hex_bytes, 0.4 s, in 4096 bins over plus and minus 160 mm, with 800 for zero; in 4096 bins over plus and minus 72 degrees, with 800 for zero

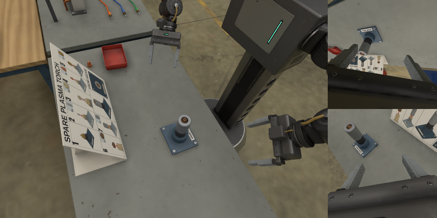R 42 578 591, -9 68 -73, -99 4 16, 89. L 315 546 241, -49 85 17, -14 11 -98, 110. Camera 1629, 7 84 54, 100 -8 0

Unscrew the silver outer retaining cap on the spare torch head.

7AF70CACE7097708EA5FB584686A827E893387F1C5
